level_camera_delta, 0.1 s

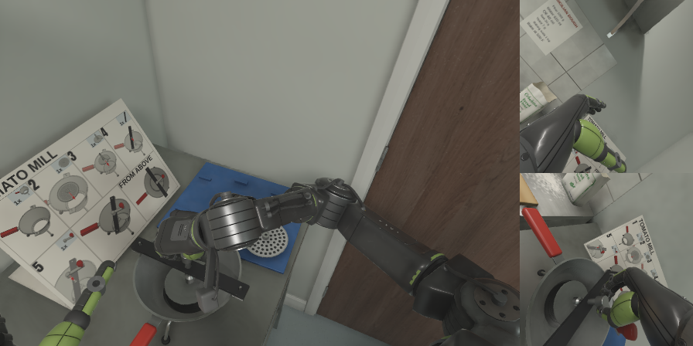R -104 550 351, 6 93 35, -99 1 14, 12, tips 16 32 124, 24 61 125, 8 57 126, -10 43 56, -22 42 51. L -198 314 170, -13 -12 98, 98 10 15, 96, tips 15 12 123, 21 -106 124, 4 -106 125, -13 -107 122, -28 -104 102. Camera 727, 5 68 73, 100 -7 0

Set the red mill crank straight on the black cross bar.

R500503501500500500488t502529488i497486495m497485492r500499500l501499501 L500500500
